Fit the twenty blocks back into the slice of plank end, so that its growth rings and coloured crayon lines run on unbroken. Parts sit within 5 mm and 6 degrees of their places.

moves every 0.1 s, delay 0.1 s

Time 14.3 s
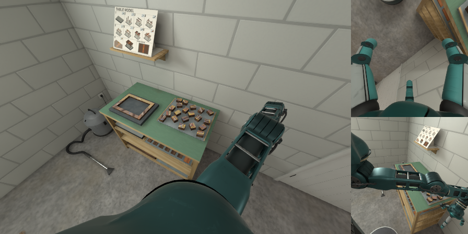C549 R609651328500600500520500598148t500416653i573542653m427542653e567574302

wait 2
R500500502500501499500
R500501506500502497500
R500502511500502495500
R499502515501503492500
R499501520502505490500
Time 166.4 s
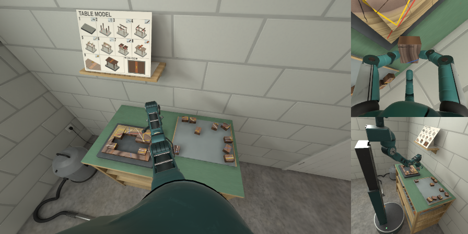C549 R457672384478583551457445571052t500468652i528516653m467519652e483620305

R454498487504450489500
R456499484504450488500
R458499482505451488500
R460500481505452487500
R462501480505452486500
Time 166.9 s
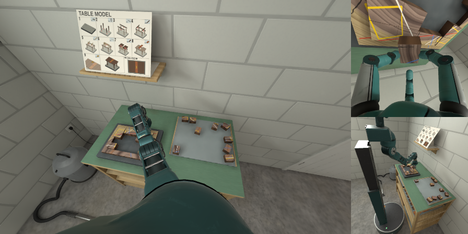C549 R436672377461586531412455513052t500468652i528516653m467519652e473619302

R464503479505452485500
R467504478505453485500
R472504479505458486500
R477504482504464488500
R484507486503474491500
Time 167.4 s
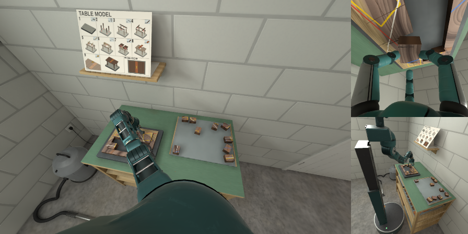C549 R420674366468594509423480440052t500468652i528516653m467519652e464618297

R490508491502483494500
R496509496501492497500
R499508499
hold
hold
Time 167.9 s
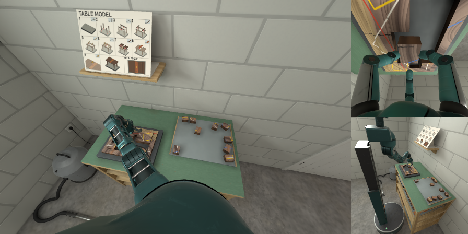C549 R416678363475597505436487424052t500468652i528516653m467519652e462618295

hold
hold
R500500500
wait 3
R500502500500498499500
R500505500
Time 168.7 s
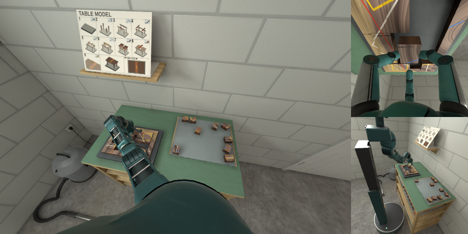C549 R416678363475597505437487424052t500468652i528516653m467519652e462618296

R500511500
R500516500
R500519500
R500518500500500500500
R501513500
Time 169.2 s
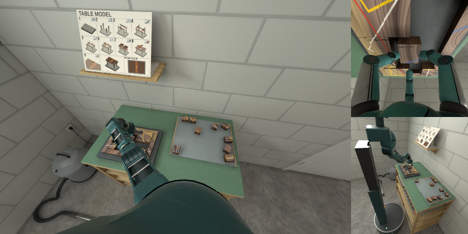C549 R416685363475597504437487423052t500468652i528516653m467519652e461616297

R501508500
R502504499
R502502499
hold
hold
